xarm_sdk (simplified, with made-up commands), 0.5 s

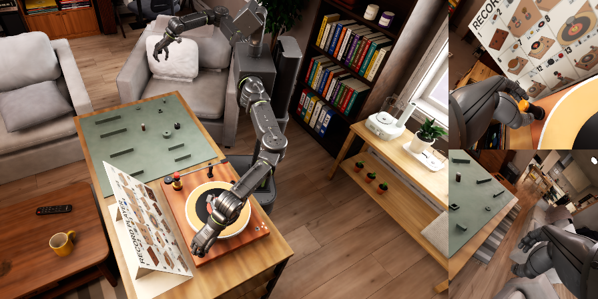R 522 -282 181, 0 -1 -100, 94 34 0, 31, tips 13 18 105, 20 61 105, 6 61 106, -8 34 56, -18 32 50. L 285 804 102, 1 1 -100, -75 -66 -2, 26, tips 12 -21 104, 20 -58 105, 5 -59 105, -8 -35 49, -19 -34 45. Base. Camera 285 1257 1067, -7 -68 -73, -100 4 6
right.set_servo_cartesian([522.5, -282.5, 181.0, -179.9, 0.3, 110.1])
right.set_gripper_position(325)
right.move_thumb(12.8, 17.6, 104.8)
right.move_index(20.5, 60.7, 105.2)
right.move_middle(5.7, 61.2, 105.5)
right.move_ring(-8.4, 34.0, 55.7)
right.move_little(-18.0, 32.4, 50.0)
left.set_servo_cartesian([285.4, 804.5, 102.1, -179.1, -0.2, -48.8])
left.set_gripper_position(269)
left.move_thumb(11.9, -20.5, 104.3)
left.move_index(19.9, -58.5, 105.3)
left.move_middle(4.9, -58.9, 104.5)
left.move_ring(-8.1, -35.4, 49.1)
left.move_little(-18.7, -34.1, 44.6)
base.move(0.0, 0.0, 0.0)

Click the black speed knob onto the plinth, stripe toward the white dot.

right.set_servo_cartesian([522.6, -282.4, 181.0, -180.0, 0.2, 110.1])
right.set_gripper_position(323)
right.move_thumb(12.9, 17.6, 104.9)
right.move_middle(5.8, 61.2, 105.6)
right.move_little(-17.7, 32.6, 49.4)
left.set_servo_cartesian([285.7, 799.6, 137.3, -179.1, -0.2, -48.8])
left.set_gripper_position(304)
left.move_thumb(13.0, -19.0, 104.3)
left.move_index(19.9, -58.9, 105.3)
left.move_middle(4.8, -60.1, 105.5)
left.move_ring(-8.1, -34.8, 53.5)
left.move_little(-17.6, -33.6, 48.1)
